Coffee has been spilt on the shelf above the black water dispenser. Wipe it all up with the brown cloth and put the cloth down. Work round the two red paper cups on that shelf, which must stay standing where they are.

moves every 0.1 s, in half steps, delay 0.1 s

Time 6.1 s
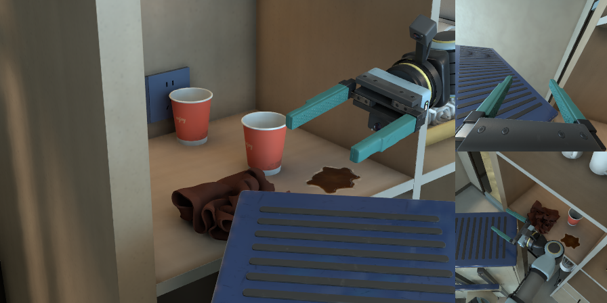C524 R529581439428511431430487571080e637574418

hold
R497500507500504498500
R490504516499512492500
R483508533498522486500
R474514551499534482500
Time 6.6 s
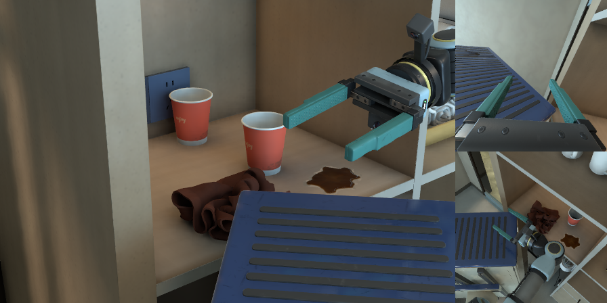C524 R527582443423514438436491577080e635573416

R466518568498544478500
R460522577500550476500
R457526584500552476500
R455532588500552476500
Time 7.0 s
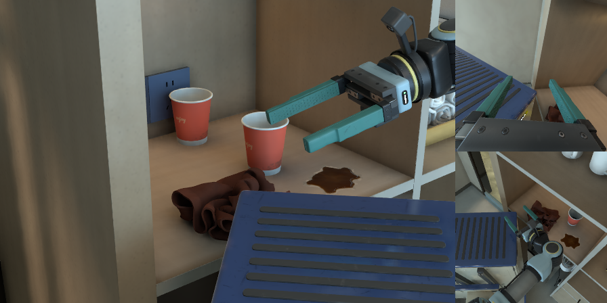C524 R519587460410529468467500594080e626568406

R454540590502554475500
R453546588502552473500
R455556586500552474500
R456564580500550474500
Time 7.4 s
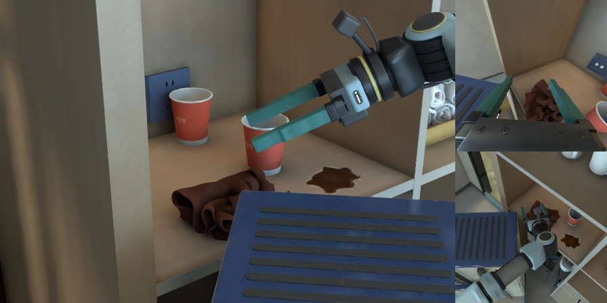C524 R509597480412547503505503600080e609565399

R462562567500544476500
R466556552499536480500
R475546536499528484500
R483532523498520488500e461504494
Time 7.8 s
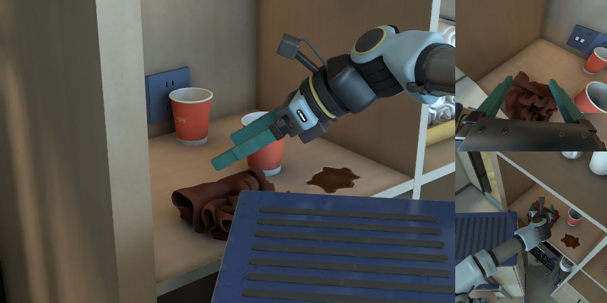C524 R502610492424560526533501594080e592566396

R492516513499512494500e481502497
R497508507e492502499
Re500500498
R502498498
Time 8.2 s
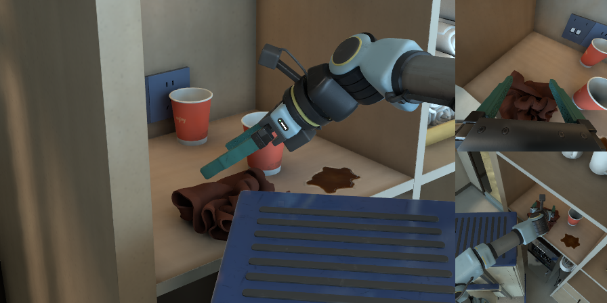C524 R500613494428562529538500593080e589566396

hold
R502506500
R500520502
R496532503
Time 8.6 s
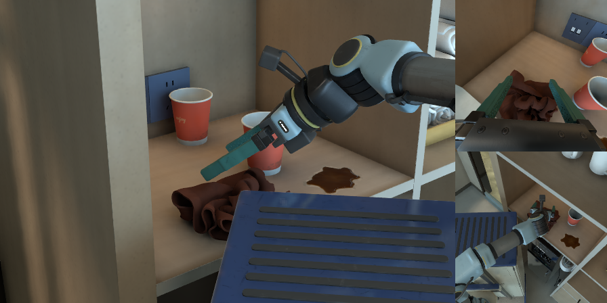C524 R500615494427562529538500593080e589566396

R497540505
R497544505
R497546507
R497542505
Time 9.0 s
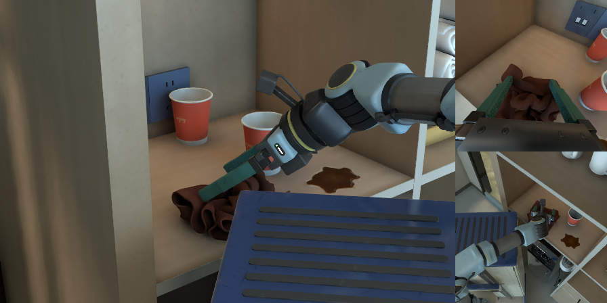C524 R499624495428562529538500593080e583567396

R497534505500502500500
R498520500
hold
R502502500
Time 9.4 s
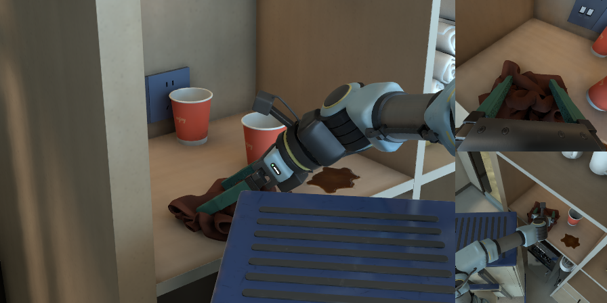C524 R499629496428562530538500592080e581568397

R500502500500500500460
R502500500500500500490
R502500500500500498490
R502500500502500498490
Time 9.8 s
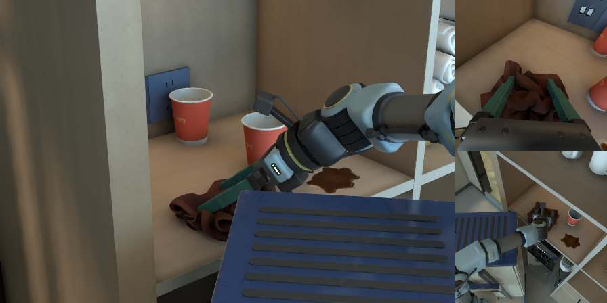C524 R499629496427562530538501592068e580568397

R502500500502500500490
R502500500500500500490
R502500500500500498490
R502500500500500498490
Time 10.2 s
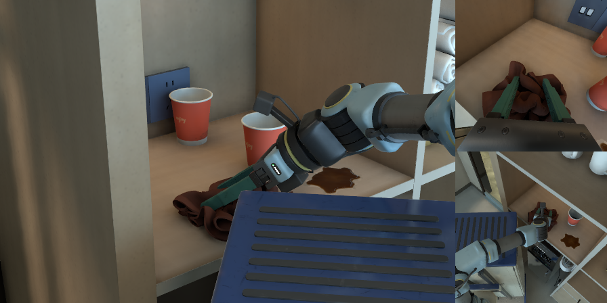C524 R498629496428562530538500592048e581568397

R502500500500500500490
R502500500502500500490
R502500500502500500490
R502502500500500500490
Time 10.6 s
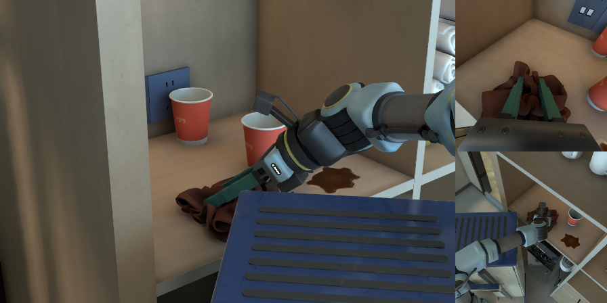C524 R498629496427562530538500592029e581568397

R502502500500500498490
R502500500500500498490
R502500500500500500490
R502502498500500500493
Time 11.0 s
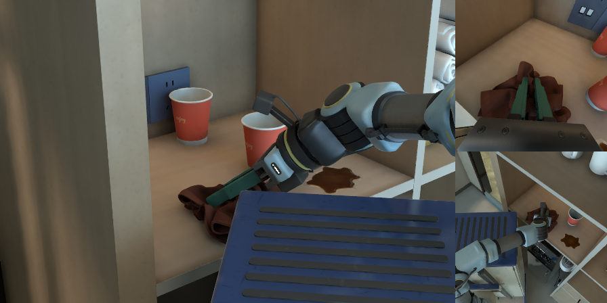C524 R499629496427562530538500592011e581568397

R500502498500500500495
hold
hold
hold
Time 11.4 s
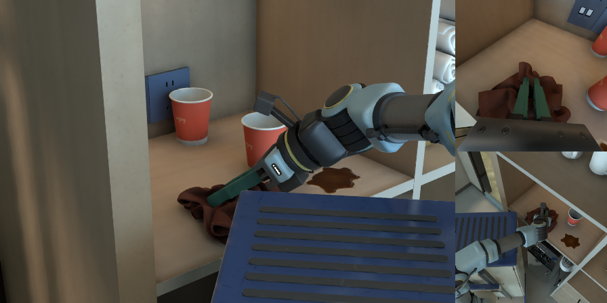C524 R499629496427562530538500592008e581568397

R500500498
hold
hold
hold
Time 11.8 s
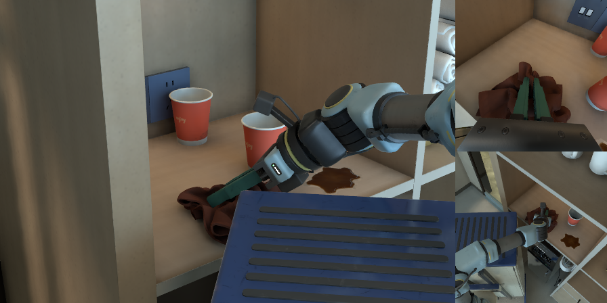C524 R499629496427562530538500592008e581568397

R510488496500502498500
R521474493500506498500
R537458488500512500500
R547450488500516500500
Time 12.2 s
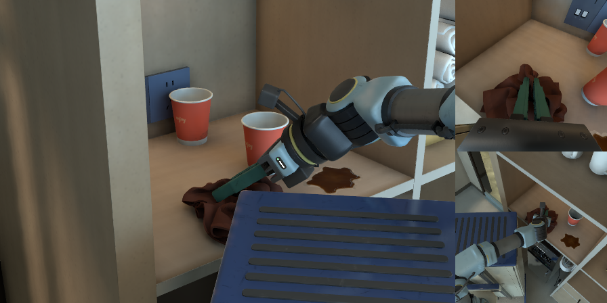C524 R503624495429562533543500590008e590566395

R561450500500520500500e640492524
R569456513500522502500e619502521
R577466528502524502500
R579486538502524500500
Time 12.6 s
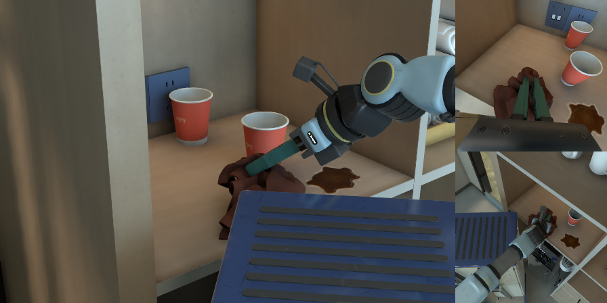C524 R517615497435561544556500583008e615566399

R580498546500524500500
R581502548500522500500
R579504550502524500500
R573510549502524500500
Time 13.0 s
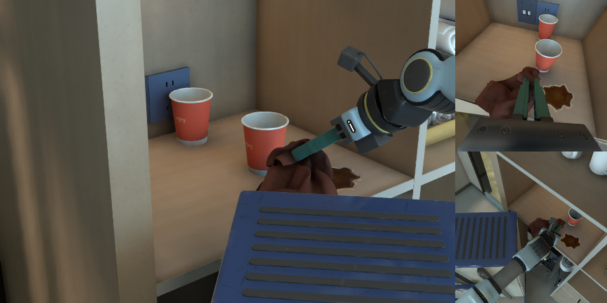C524 R535615508443561555570500572008e620566397

R554524546500518500500
R533536541500510500500
R516540534500508500500
R506540527
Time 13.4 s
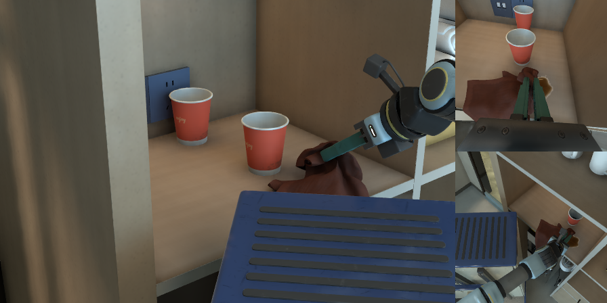C524 R543622517448561561576500565008e616566399

R502538524500504500500
R503532522502504500500
R503524518502504500500
R504514510500504500500
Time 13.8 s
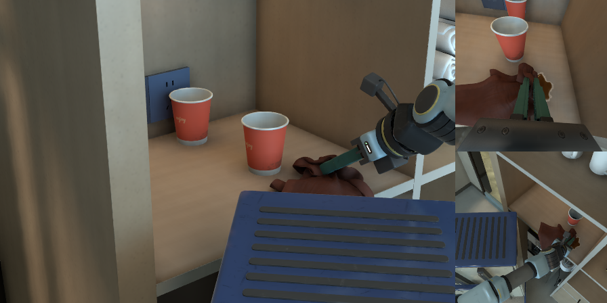C524 R543628521449560562577500563008e612566403

hold
hold
hold
hold
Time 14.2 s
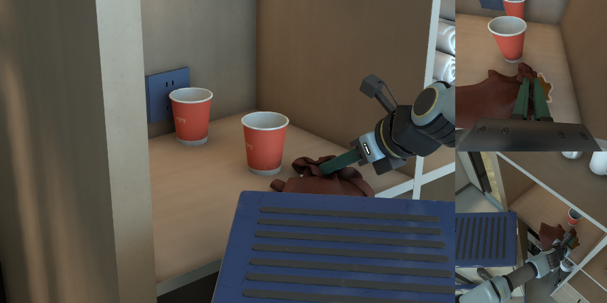C524 R543629521450560562578500563008e612566403

hold
hold
hold
hold
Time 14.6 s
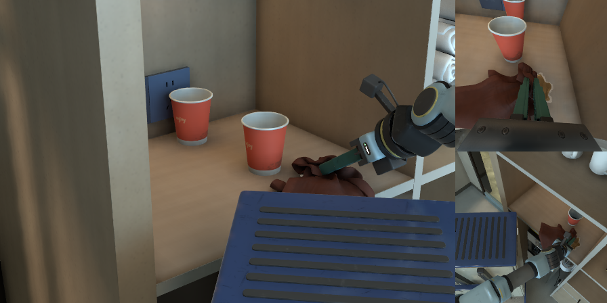C524 R543629521450560562578500563008e612566403

hold
hold
hold
hold
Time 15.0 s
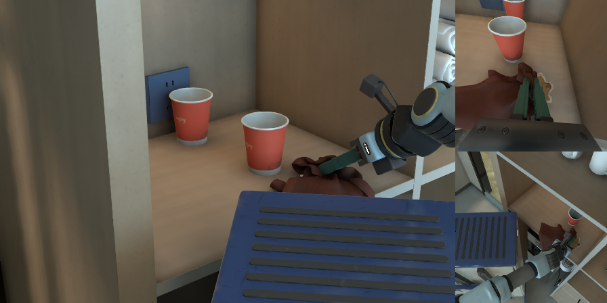C524 R543629521450560562578500563008e612566403

hold
hold
hold
hold
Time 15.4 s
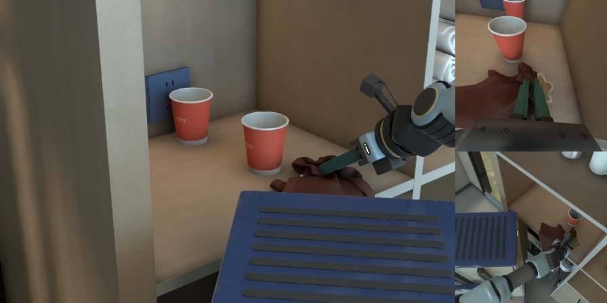C524 R543629521450560562578500563008e612566403

hold
hold
hold
R504498501
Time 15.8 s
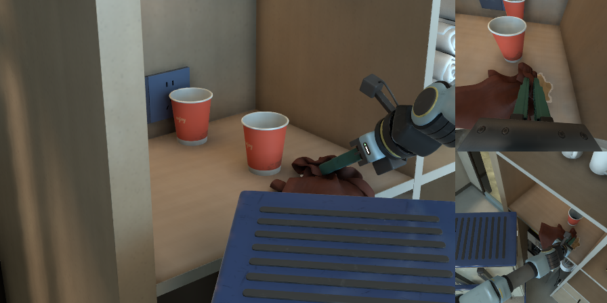C524 R543629521450560562578500563008e612566403

R506488501
R510488498500508500500e483496482
R515492495500512500500e484496478
R519498495500514498500e491496481
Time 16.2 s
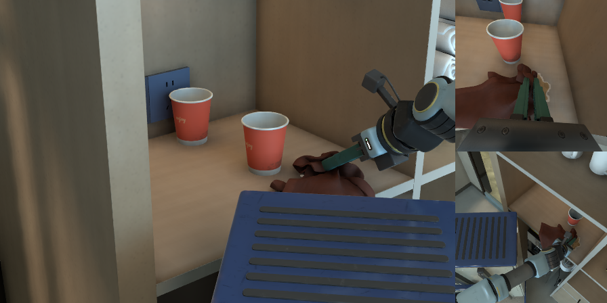C524 R545627521453560564581500559008e609565400

R524500498500516500500e501498484
R537500502500520500500
R544498511500520500500
R539498526500518500500
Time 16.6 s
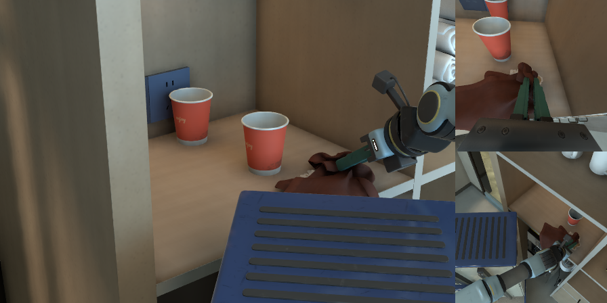C524 R552627522461560570588500548008e610565397

R522502539500516500500
R499500543500510500500
R478498538
R462498526502496500500
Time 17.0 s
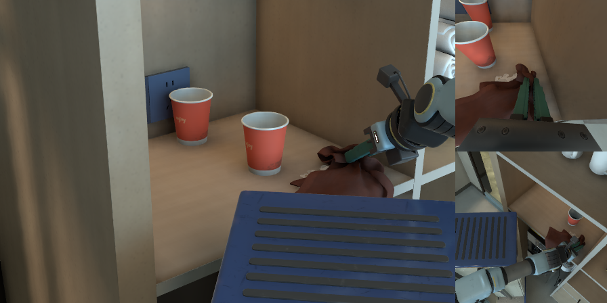C524 R553627530466560572591500542008e595566400

R458500505502490500500
R464500477500486500500
R473498460500484500500
R482498450500484500500
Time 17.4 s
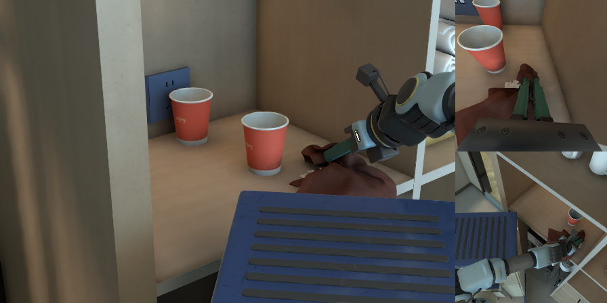C524 R545627527460560569586500551008e595566400

R486500448500486500500
R487498447500486500500
R486498450500486500500
R485498456500486500500
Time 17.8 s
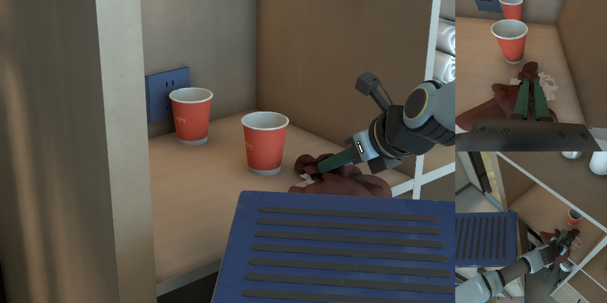C524 R541627516453560564580500559008e610565397

R484498466500488500500
R491500481
hold
hold
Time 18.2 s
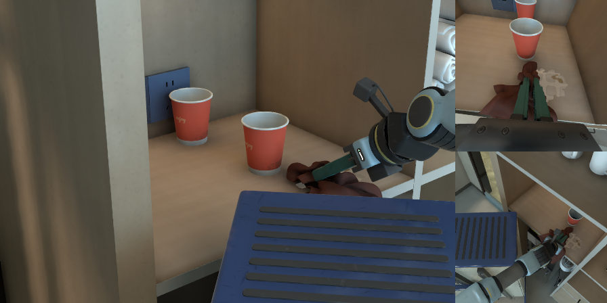C524 R539627512449560562577500563008e614565397

hold
hold
hold
R502498498
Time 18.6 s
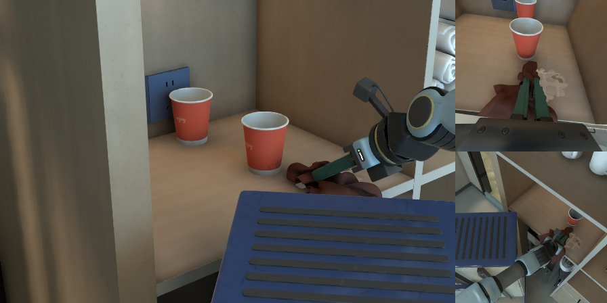C524 R539627512449560562577500563008e614565397

hold
R500498498
hold
hold
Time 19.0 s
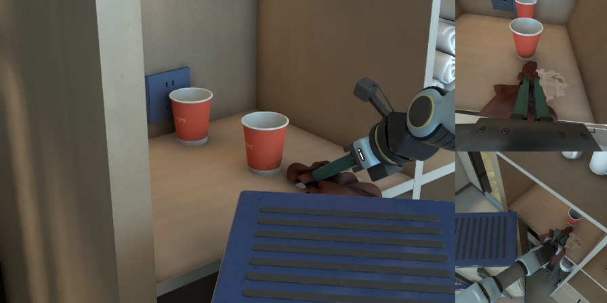C524 R539627512449560562577500563008e614565396

hold
hold
hold
hold
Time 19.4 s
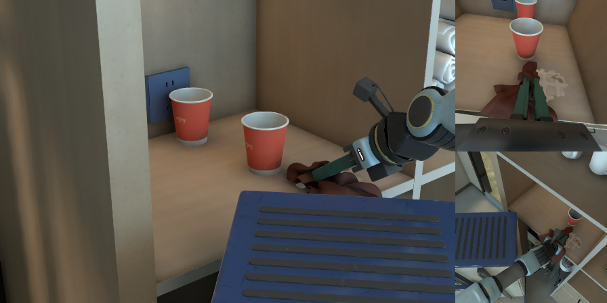C524 R539627512449560562577500563008e614565396

hold
R514498510500504500500
R528498522500512500500
R536498533500516500500
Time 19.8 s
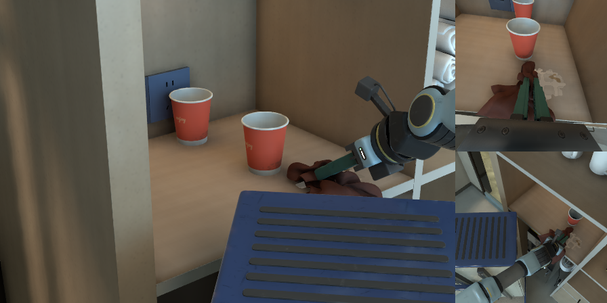C524 R542627514452560564580500560008e613565396

R537498543500518500500
R531500552500518500500
R521500553500518500500
R508500547500512500500
